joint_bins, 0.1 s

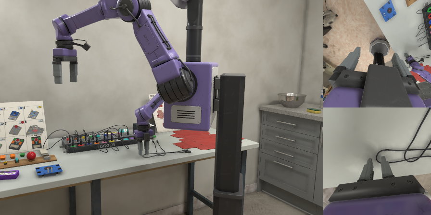R joints 81 65 62 128 -95 -76 -43, 338 -229 27, -1 0 -100, -72 -69 0, 25. L joints 156 0 15 79 22 -93 43, 537 150 429, 0 0 -100, 0 -100 0, 94. Torso joints 832. Base. Camera -127 1146 503, 26 -95 -16, -97 -26 1

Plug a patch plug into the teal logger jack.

126 128 129 127 126 129 127 68 128 128 128 128 128 128 128 255 128 128 128 128
